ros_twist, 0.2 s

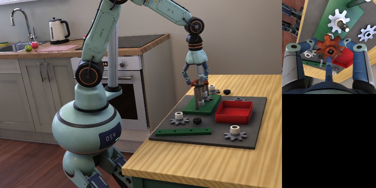R 348 277 141, 0 0 -100, 97 23 0, 58, tips 0 -42 146, 30 18 146, -31 17 146. Base. Camera 1054 -973 587, -61 73 -31, 79 60 -12

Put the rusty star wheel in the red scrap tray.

twist: {linear: {x: 0.005, y: -0.001, z: 0.147}, angular: {x: 0.00, y: 0.00, z: -0.02}}
gripper: {position: 0.043}
thumb: {thumb_x: 0.000, thumb_y: -0.006, thumb_z: 0.000}
index: {index_x: 0.010, index_y: 0.006, index_z: 0.006}
middle: {middle_x: -0.006, middle_y: 0.004, middle_z: 0.003}
cmd_vel: {linear: {x: 0.000, y: 0.000}, angular: {z: 0.00}}
